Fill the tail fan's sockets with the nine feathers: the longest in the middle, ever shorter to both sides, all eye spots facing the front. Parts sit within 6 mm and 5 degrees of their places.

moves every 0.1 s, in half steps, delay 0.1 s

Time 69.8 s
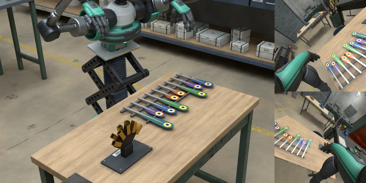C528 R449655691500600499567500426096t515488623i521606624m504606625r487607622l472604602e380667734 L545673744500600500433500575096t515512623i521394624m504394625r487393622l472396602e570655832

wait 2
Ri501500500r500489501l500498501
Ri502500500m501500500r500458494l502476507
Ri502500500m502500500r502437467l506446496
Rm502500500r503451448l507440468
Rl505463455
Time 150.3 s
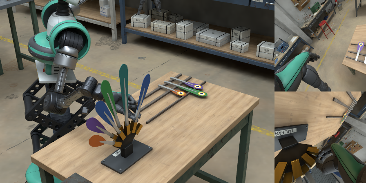C528 R487712591566528430555545570009t515534625i524558626m506559626r490540560l479539555e394729655 L507665786500600500404500471096t515512623i521394624m504394625r487393622l472396602e435646844

R489496512503500501500t500498500i500502500m500502500
R479492527506502505500t500498500i500503500m500503500
R479492555514504510500t501492500i500508500m500508500r500500502l500500502
R487496579522508518500r500501503e492498502
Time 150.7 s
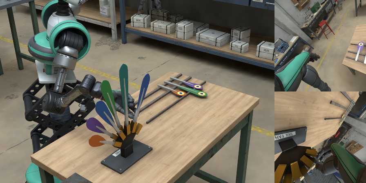C528 R483711596564533431555543572017t515530625i524563625m506563626r490540560l479539555e391729656 L508665786500600500404500471096t515512623i521394624m504394625r487393622l472396602e435646844

R506506592528508523500r500500504
R526512597530510522500i500502500m501502500r500500503l500500502
R539520597529508520500
R543520598527508521500r500500502l500500502
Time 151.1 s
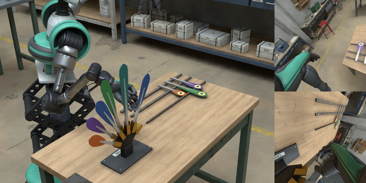C528 R487715616553556436553537576028t515525625i524568625m506568626r490540564l478539557e393728654 L508665786500600500404500471096t515512623i521394624m504394625r487393622l472396602e435646844

R545522597527508521500
R547520596527508519500l501500502
R547520596527508519500
R548518598524508518500e563494480
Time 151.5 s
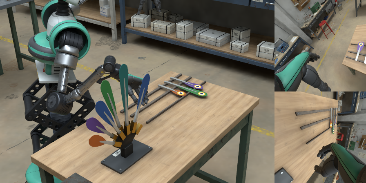C528 R496720637540574445553530579028t515525625i524568625m507568626r490540566l479539560e403726648 L507665786500600500404500471096t515512623i521394624m504394625r487393622l472396602e435646844

R545516597524508518500
R545514597526506517500
R545512597526506517500
R546512599526508517500
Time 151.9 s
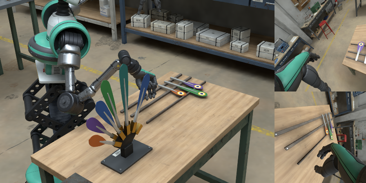C528 R505724658527586457554523581028t515525625i524568625m507568626r490540566l479539560e417724645 L508665786500600500404500471096t515512623i521394624m504394625r487393622l472396602e435646844

R546510599526508517500
R546508599526508517500e577492512
R548508598524506518500e578494522
R548506598524506518500
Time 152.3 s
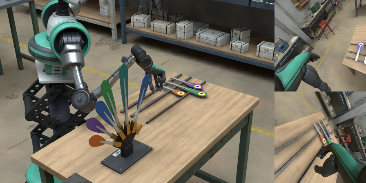C528 R514726679512595472556517581028t515525625i524568625m507568626r490540566l479539560e433722647 L508665786500600500404500471096t515512623i521394624m504394625r487393622l472396602e435646844

R546504599526508515500
R546502601526508515500
R548504600526508517500
R548504600528506516500
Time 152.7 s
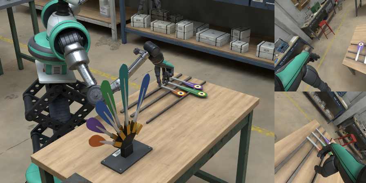C528 R523727700498599487558511580028t515525625i524568625m507568626r490540566l479539560e448721655 L507665786500600500404500471096t515512623i521394624m504394625r487393622l472396602e435646844

R548508600528508516500
R548512598528508516500
R547526596528508516500e537512577
R542538587528508516500
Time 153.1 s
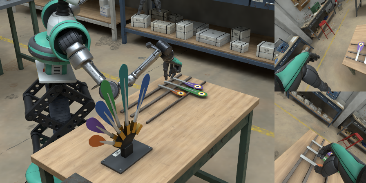C528 R532730720485599506562505578028t515525625i524568625m507568626r490540566l479539560e458722669 L508665786500600500404500471096t515512623i521394624m504394625r487393622l472396602e435646844

R530544562523506514500
R516542533518504509500
R505528511
R501510502504502501500
